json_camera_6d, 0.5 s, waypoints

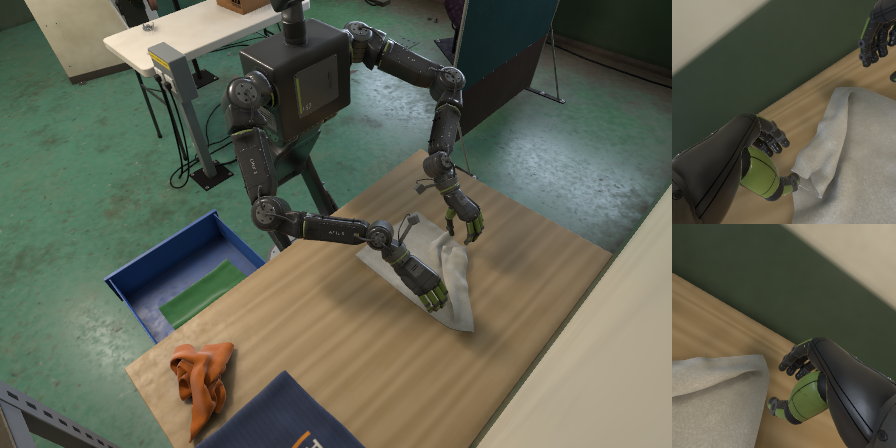R 254 189 1096, 34 70 62, 62 33 -71, 41, tips 15 20 124, 21 75 125, 4 76 125, -13 75 121, -28 78 109. L 366 36 1222, 9 82 57, -65 -39 65, 38, tips 15 -20 124, 21 -74 125, 4 -72 125, -12 -73 122, -28 -76 109. Base. Camera 1849, -5 -65 -76
{"right": {"position": [0.254, 0.189, 1.096], "rotation": [0.702, -0.634, 0.325, 0.623, 0.326, -0.711], "gripper": 0.041, "thumb": [0.015, 0.020, 0.124], "index": [0.021, 0.075, 0.125], "middle": [0.004, 0.076, 0.125], "ring": [-0.013, 0.075, 0.121], "little": [-0.028, 0.078, 0.109]}, "left": {"position": [0.366, 0.036, 1.222], "rotation": [-0.754, 0.431, -0.496, -0.651, -0.385, 0.654], "gripper": 0.038, "thumb": [0.015, -0.020, 0.124], "index": [0.021, -0.074, 0.125], "middle": [0.004, -0.072, 0.125], "ring": [-0.012, -0.073, 0.122], "little": [-0.028, -0.076, 0.109]}, "base": [0.000, 0.000, 0.000]}

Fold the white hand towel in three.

{"right": {"position": [0.211, 0.153, 1.130], "rotation": [0.725, -0.615, 0.309, 0.640, 0.437, -0.632], "gripper": 0.040, "thumb": [0.015, 0.019, 0.125], "index": [0.021, 0.074, 0.126], "middle": [0.004, 0.075, 0.126], "ring": [-0.013, 0.075, 0.121], "little": [-0.028, 0.077, 0.109]}, "left": {"position": [0.353, 0.013, 1.243], "rotation": [-0.757, 0.430, -0.492, -0.652, -0.467, 0.597], "gripper": 0.031, "thumb": [0.015, -0.022, 0.124], "index": [0.021, -0.073, 0.125], "middle": [0.004, -0.073, 0.126], "ring": [-0.012, -0.073, 0.122], "little": [-0.028, -0.075, 0.109]}, "base": [0.000, 0.000, 0.000]}
